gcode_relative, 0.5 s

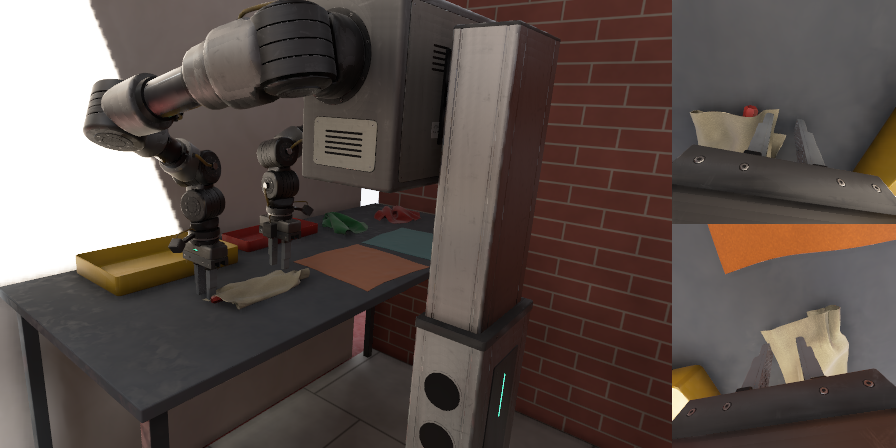R 463 -94 37, 0 0 -100, -100 0 0, 34. L 479 122 13, 0 0 -100, 100 0 0, 30. Base. Camera -392 718 448, 62 -75 -25, -76 -64 4

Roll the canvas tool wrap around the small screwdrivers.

T2 G91 G1 X15.0 Y-0.2 Z0.0 A0.0 B0.0 C0.0 S29.8
